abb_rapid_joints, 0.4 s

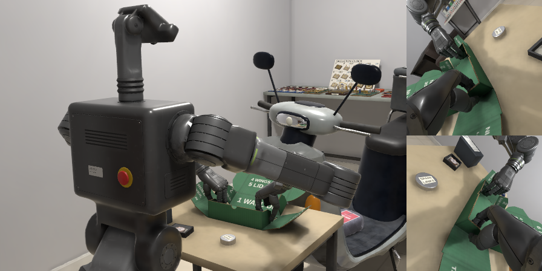R joints 59 44 -72 91 94 -57 -57, 459 -133 808, 8 1 -100, -1 100 1, 4, tips 14 36 123, 23 55 124, 7 56 125, -11 43 56, -22 42 51. L joints 48 32 -56 91 77 -66 -49, 458 72 803, 8 0 -100, -1 100 0, 0, tips 14 -40 123, 24 -52 125, 7 -52 126, -10 -43 56, -22 -42 51. Torso joints 294. Base. Camera -787 -795 1407, 79 58 -22, 58 -81 -4
T_ROB_R: MoveAbsJ [58.7,44.0,-72.0,91.3,94.1,-56.9,-57.0], vmax, fine, tool0;
T_ROB_R: g_MoveTo 4.4;
T_ROB_R: Set_thumb [13.9,36.2,122.8];
T_ROB_R: Set_index [22.7,55.1,124.2];
T_ROB_R: Set_middle [6.6,55.9,125.4];
T_ROB_R: Set_ring [-10.6,42.7,55.6];
T_ROB_R: Set_little [-22.1,41.6,50.7];
T_ROB_L: MoveAbsJ [47.9,32.2,-56.5,91.0,77.4,-66.0,-49.0], vmax, fine, tool0;
T_ROB_L: g_MoveTo 0.0;
T_ROB_L: Set_thumb [13.9,-40.5,122.9];
T_ROB_L: Set_index [23.6,-51.6,125.0];
T_ROB_L: Set_middle [6.8,-52.3,125.7];
T_ROB_L: Set_ring [-9.8,-43.5,55.6];
T_ROB_L: Set_little [-21.8,-41.6,50.8];
Set_torso [294.1];
Set_base [0.0,0.0,0.0];

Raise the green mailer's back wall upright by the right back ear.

T_ROB_R: MoveAbsJ [59.8,44.1,-70.7,92.0,90.1,-53.8,-58.3], vmax, fine, tool0;
T_ROB_R: g_MoveTo 21.6;
T_ROB_R: Set_thumb [15.0,28.7,123.8];
T_ROB_R: Set_index [23.7,64.7,125.3];
T_ROB_R: Set_middle [6.6,65.5,125.2];
T_ROB_R: Set_ring [-10.5,40.6,62.7];
T_ROB_R: Set_little [-21.4,39.5,56.5];
T_ROB_L: MoveAbsJ [47.6,32.3,-56.7,90.9,76.8,-65.6,-49.3], vmax, fine, tool0;
T_ROB_L: Set_thumb [21.3,-74.6,103.9];
T_ROB_L: Set_index [18.9,-34.1,116.4];
T_ROB_L: Set_middle [3.9,-31.4,111.8];
T_ROB_L: Set_ring [-9.9,-43.7,55.4];
T_ROB_L: Set_little [-21.4,-41.6,50.8];
Set_base [0.1,-0.1,0.0];
